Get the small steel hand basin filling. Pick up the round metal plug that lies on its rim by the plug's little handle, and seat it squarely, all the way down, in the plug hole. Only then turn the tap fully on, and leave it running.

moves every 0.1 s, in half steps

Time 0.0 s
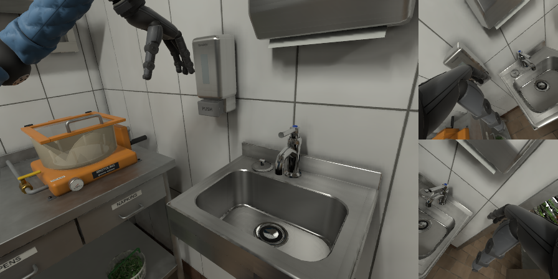C520 R569516319500600500567500575096t517487622i529606624m506607625r482607621e569504233 L476506386500600500434500425096t517513622i529394623m506393625r482393621e390494375

R499498498 L498498496
hold
Lr501511502
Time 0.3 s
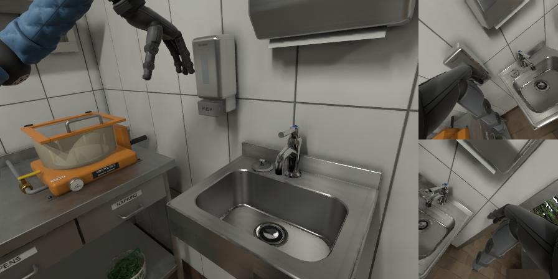C520 R569516319500600500567500575096t517487622i529606624m506607625r482607621e569504233 L476507385500600500433500425096t517513622i529394623m506393625r482393621e390494375

L499496498r504542495
Lr505563468
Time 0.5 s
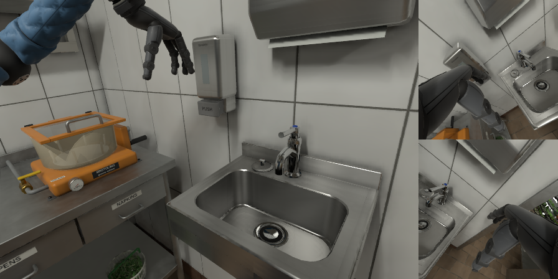C520 R569516319500600500567500575096t517487622i529606624m506607625r482607621e569504233 L476506386500600500434500425096t517513622i529394623m506393625r485424620e390494375

Lr503550450
Lr501522457
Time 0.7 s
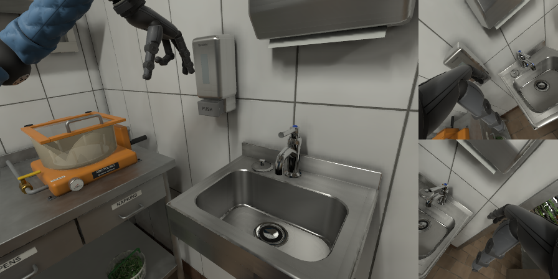C520 R569516319500600500567500575096t517487622i529606624m506607625r482607621e569504233 L476506386500600500434500425096t517513622i529394623m506393625r487459582e390494375

hold
Lr500501493
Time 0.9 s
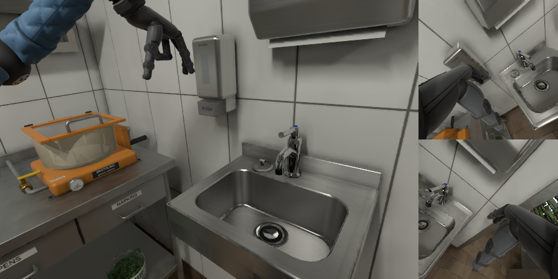C520 R569516319500600500567500575096t517487622i529606624m506607625r482607621e569504233 L476506386500600500433500425096t517513622i529394623m506393625r487460571e390494375

Lr500500495
L504506500499498498500t500494502i499506501m500506500
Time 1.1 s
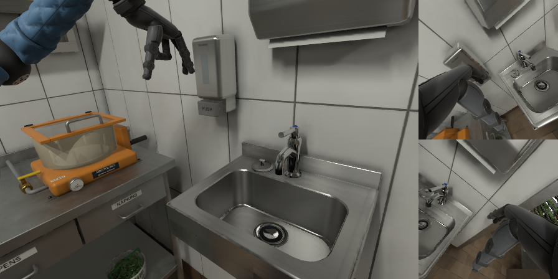C520 R569516319500600500567500575096t517487622i529606624m506607625r482607621e569504233 L476506386500600500434500425096t517513622i529394624m506393625r487460568e390494375

L515518504500494496500t500489502i499511501m500512500r500499498
L532536511498486490500t500488501i499511500m500512500
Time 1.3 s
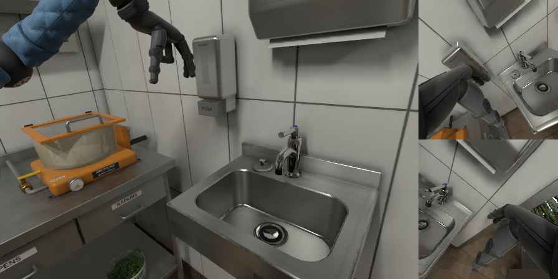C520 R569516319500600500567500575096t517487622i529606624m506607625r482607621e569504233 L479509387503600499436501423086t517505624i528403625m506402625r487460567e391495375

L551556518496478486500t500488500i499512500m500512500
L561570522494474483500t500490500i499512500m500512500
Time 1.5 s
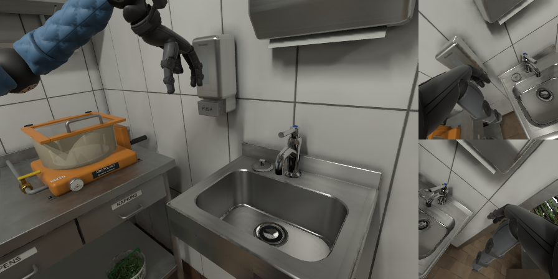C520 R569516319500600500567500575096t517487622i529606624m506607625r482607621e569504233 L483515388507600498442502419075t517499624i528408624m506407625r487460567e394499376

L564574523495474480500t500488500i499513500m500512500
L564574523496474482500t500487500i499512500m500512500
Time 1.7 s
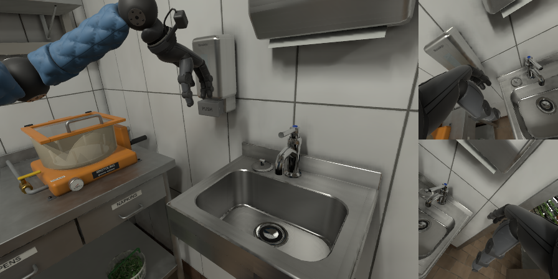C520 R570516319500600500567500575096t517487622i529606624m506607625r482607621e569504233 L493525392516599497453504412056t517491624i527419625m506417625r487460567e398504376

L563574521496472482500t500489500i499511500m500512500
L563574521495472480500t500490500i500505500m500505500e545540492
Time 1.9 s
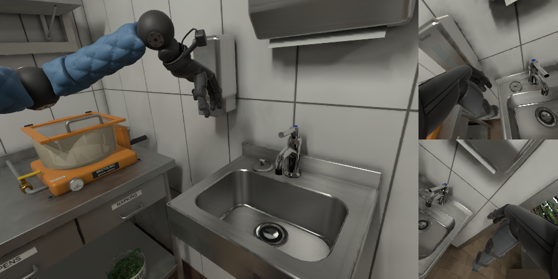C520 R569516319500600500567500575096t517487622i529606624m506607625r482607621e569504233 L501534395523597496463505407042t517484624i526425625m506424625r487460567e403509375

L566574522495474480500t500498500i500504500m500505500
L567574524496474482500t500497500
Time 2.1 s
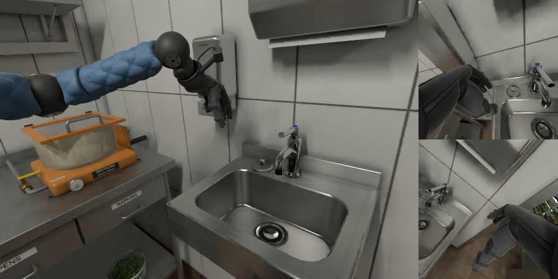C520 R569516319500600500567500575096t517487622i529606624m506607625r482607621e569504233 L508542397530595497472505404038t517481624i526427625m506426625r487460567e408513374

L564574523496472482500m500502500
L564574523495472480500t500490498i500505499m500505499r500500498
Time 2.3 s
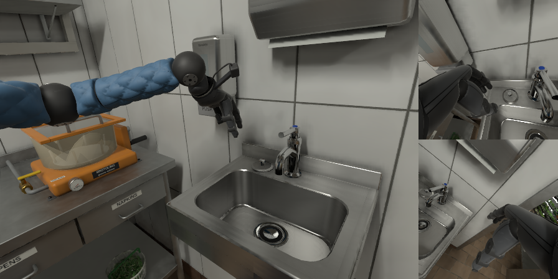C520 R570516319500600500567500575096t517487622i529606624m506607625r482607621e569504233 L516551400536593498483505402035t517480624i526428625m506427625r487460567e414518372

L564574523495472480500t500497500i500501500m500502500r500500499
R496496497 L559568521496474482500t500501500i500499500m500499500r500500501
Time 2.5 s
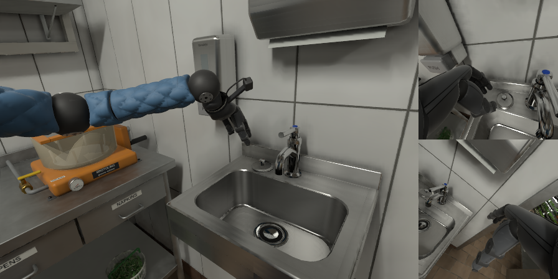C520 R570516319500600500567500575096t517487622i529606624m506607625r482607621e569504233 L523559403543591500493503400029t517476623i526430624m506430624r487460566e421523369

L550556516497478484500m500498500r500500501e559524470
L536540512498484487500m500499500
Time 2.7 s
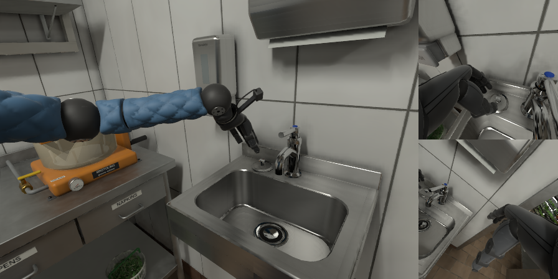C520 R570516319500600500567500575096t517487622i529606624m506607625r482607621e569503233 L529565405547588502501502400034t517478624i526428624m506428624r487460567e427526365

L523524507501490493500
L511514504500494496500
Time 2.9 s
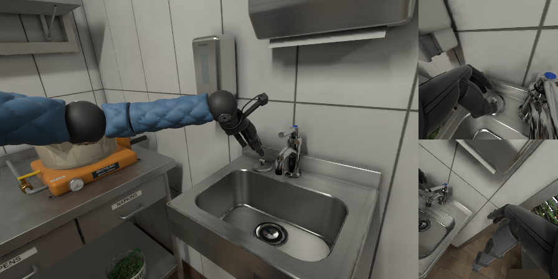C520 R569516319500600500567500575096t517487622i529606624m506607625r482607621e569503233 L531568406549587504504502400034t517479624i526428624m506428624r487460567e430527363

L505506502
L501500502501498497500
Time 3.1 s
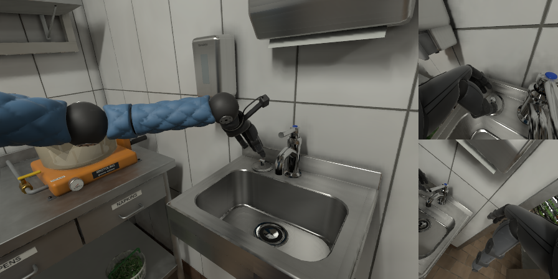C520 R569516319500600500567500575096t517487622i529606624m506607625r482607621e569503233 L532568406550587504505502400034t517479624i526428624m506428624r487460567e431528362

hold
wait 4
L496494497
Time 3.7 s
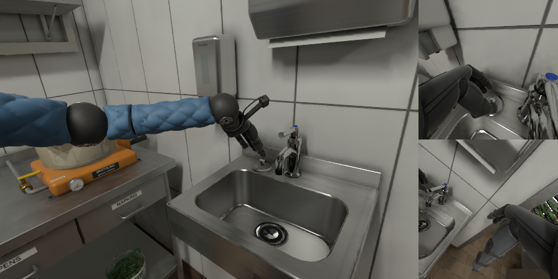C520 R569516319500600500567500575096t517487622i529606624m506607625r482607621e569503233 L532568406550586504505502400034t517479624i526428624m506428624r487460567e431528362

hold
L495496498
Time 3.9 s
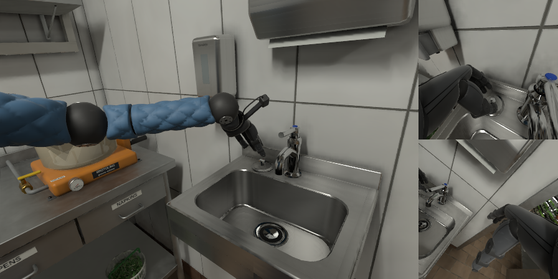C520 R569516319500600500567500575096t517487622i529606624m506607625r482607621e569503233 L532568406550586504505502400034t517479624i526428624m506428624r487460567e431528362

hold
hold
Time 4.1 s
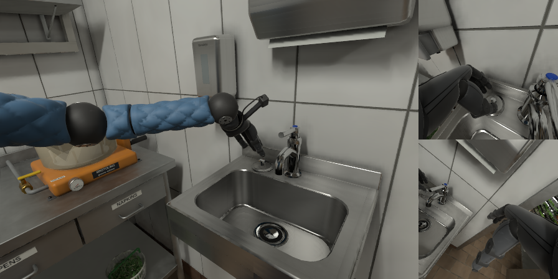C520 R569516319500600500567500575096t517487622i529606624m506607625r482607621e569503233 L532568406550586505505502400034t517479624i526428624m506428624r487460567e431528363

L501508502
L504522505498500501500
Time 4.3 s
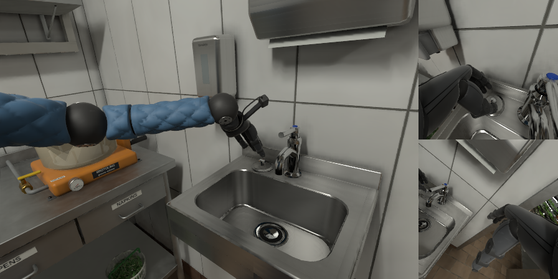C520 R569516319500600500567500575096t517487622i529606624m506607625r482607621e569503233 L532569406550586505505502400034t517479624i526428624m506428624r487460567e431528362

L506532504
L506536504t500497500i500502500m500502500
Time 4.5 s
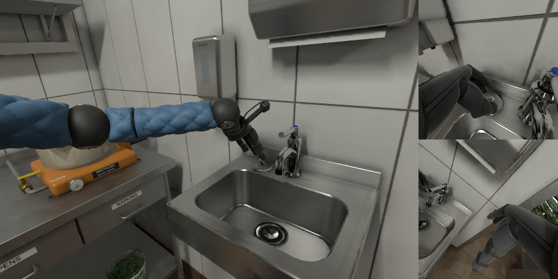C520 R569516319500600500567500575096t517487622i529606624m506607625r482607621e569503233 L532572407550587504505501400034t517479624i526428624m506428624r487460567e433529361

L504532503t500496500i500501500m500501500
L501522502t500490498i500504499m500504499r500500498
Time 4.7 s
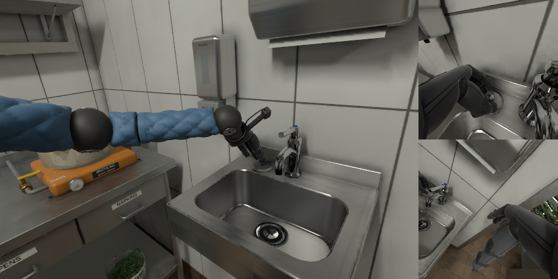C520 R570516319500600500567500575096t517487622i529606624m506607625r482607621e569503233 L533577408550587504505501400031t517477624i526429624m506429624r487460567e434531359

L497510499t500498500i500501500m500501500r500501500
Lt500494499i500503500m500504499r500500499
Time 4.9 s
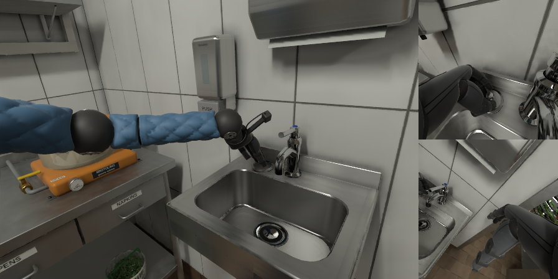C520 R569516319500600500567500575096t517487622i529606624m506607625r482607621e569503233 L534579408550587504505501400024t517472623i526431624m506431624r487460566e435532359

Lt500504501i500499501m500499501r500500501
Lt500501501i500501501m500501501
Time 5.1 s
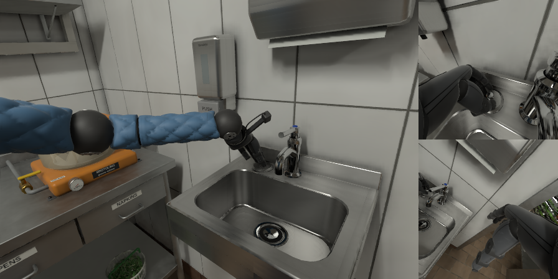C520 R569516319500600500567500575096t517487622i529606624m506607625r482607621e569503233 L534579408550587504505501400025t517473623i526431625m506432624r487460566e435532359

Lt500498501i500504500m500504501
Li499506499
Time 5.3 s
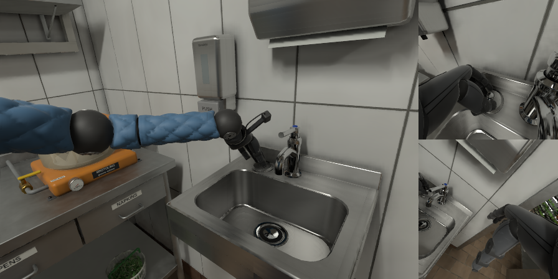C520 R569516319500600500567500575096t517487622i529606624m506607625r482607621e569503233 L533579408550587504505502400022t517472624i525434625m506433625r487460566e435532359

Lt500495500i499506500m500505500
Lt500495500i500504500m500506500
